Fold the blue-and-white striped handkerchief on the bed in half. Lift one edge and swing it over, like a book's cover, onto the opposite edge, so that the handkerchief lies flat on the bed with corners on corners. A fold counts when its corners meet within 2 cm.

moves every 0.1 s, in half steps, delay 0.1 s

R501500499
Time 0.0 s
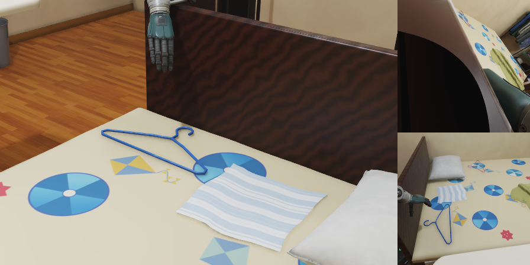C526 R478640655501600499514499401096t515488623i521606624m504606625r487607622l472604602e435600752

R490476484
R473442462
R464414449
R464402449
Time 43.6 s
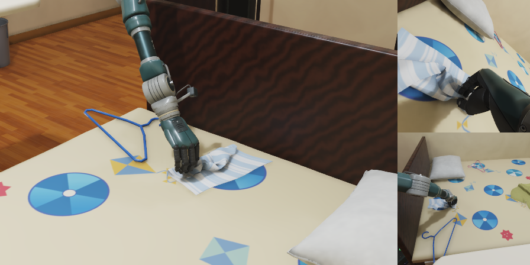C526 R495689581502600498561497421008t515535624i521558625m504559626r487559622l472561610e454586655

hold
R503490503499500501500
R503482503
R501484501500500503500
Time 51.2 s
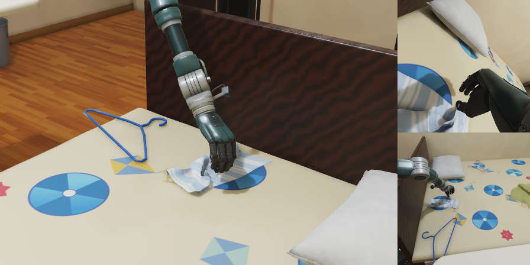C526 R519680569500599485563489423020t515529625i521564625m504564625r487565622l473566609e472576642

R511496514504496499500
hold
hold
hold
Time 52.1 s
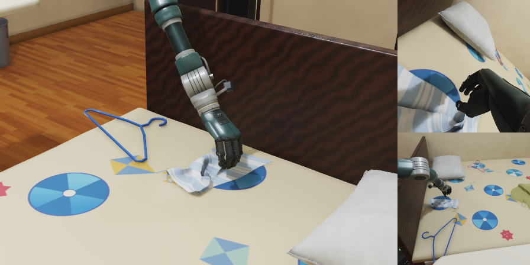C526 R522680573502600491567492426020t515529625i521564625m504564625r487565622l473566609e472576643

hold
R504518501496512499500
R508540503492524497500
R510550504490528496500
R507546501489526497500e528540506
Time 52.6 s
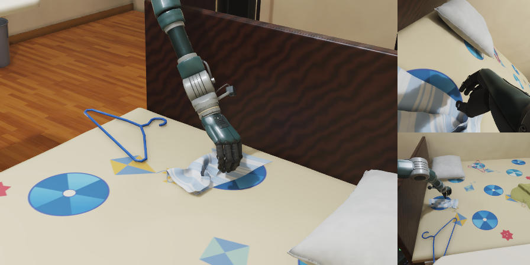C526 R523685573502599488560489421020t515529625i521564625m504564625r487565622l473566609e475578642

R503534503493518499500
R503520500
R511506492
R523506489e516524504
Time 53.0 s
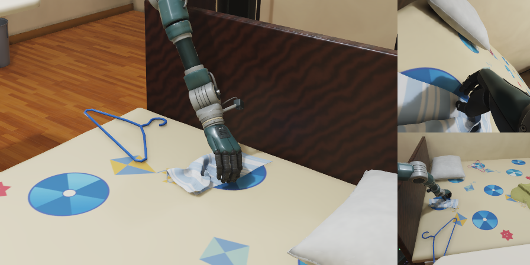C526 R524692573502599483549484414020t515529625i521564625m504564625r487565622l473566609e479584643

R533506485e520528506
R534506486e528524503
R535506485t503503499e535520502
R534506486t504504499e533520502
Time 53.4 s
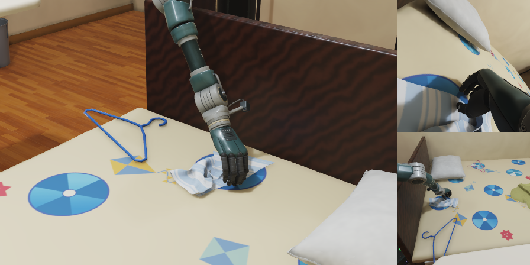C526 R529692569501599483549485414022t512527625i521564625m504564625r487565622l473566609e486587642

R524504493t505504499e520516503
Rt505503500e506514503
Rt506502500
R504502504
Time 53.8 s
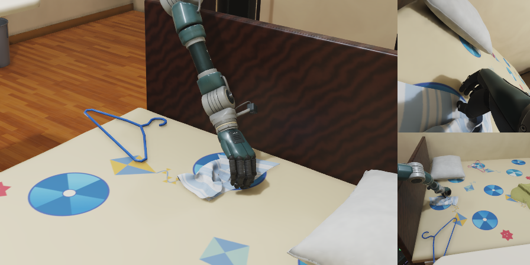C526 R532692567501599483549485414019t513530624i521564625m504564625r487565622l473566609e488588642

Rt505501501
Rt504500501
hold
R506486509501496499500t504496501i500503500m500503500r500503500l500503500
R504456516503490500500t504495500
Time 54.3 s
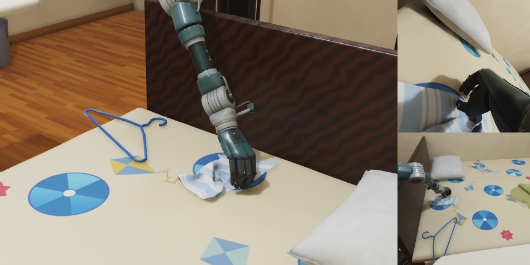C526 R532692567501599483549485414018t516531624i521565625m504565625r487565622l473567609e488588642

R496434527506484500500t500496500
R484436547510478501500t497498500l500501500
R477454562511474503500
R474470571511474503500t498500500
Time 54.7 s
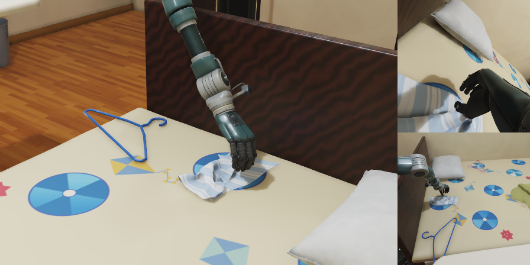C526 R531680575503599488560489421026t517526625i521567625m504567625r487568622l473569609e480575640

R474484576511474503500
R475496578513472504500
R477508579511472506500
R478516578511474506500
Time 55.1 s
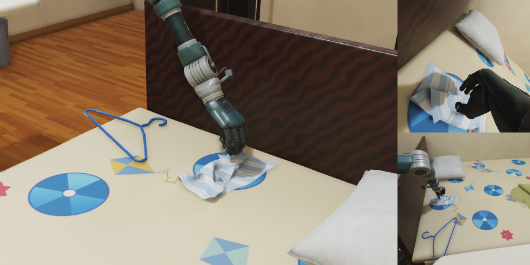C526 R524678593501600497576498435026t515526625i521567625m504567625r487568622l473569609e466567643

R484516561510480504500
R494508531
hold
R501498501500500500500
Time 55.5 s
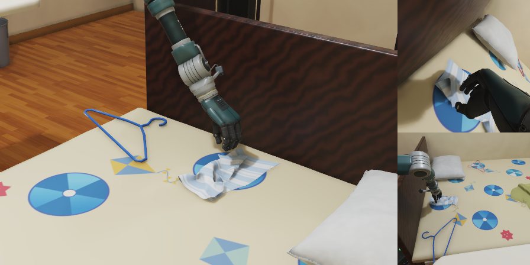C526 R522681601499600501582502442026t515526625i521567625m504567625r487568622l473569609e464567644

hold
R497504500496502499500t500495500i500505500m500506500r500506500l500506500
R491516503490508493500
R486526506485514490500i500504500m500504500
R484528504482516487500
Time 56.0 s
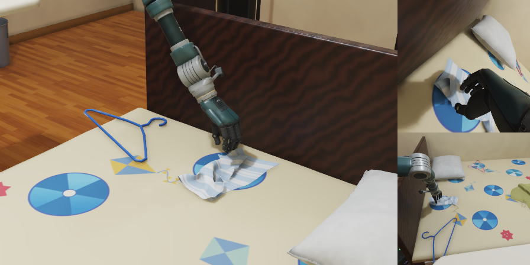C526 R521683601502600497580496440035t515522625i521572625m504573625r487573622l473575609e458574648

R491528503482514487500
R494530503485514490500
R500526503489512494500
R504518501
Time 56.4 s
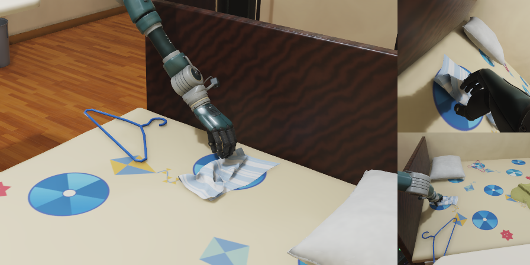C526 R520688600509599486573484433036t515521625i521573625m504573625r487573622l473575609e451586657

R503510500
R503504500499500499500
hold
hold
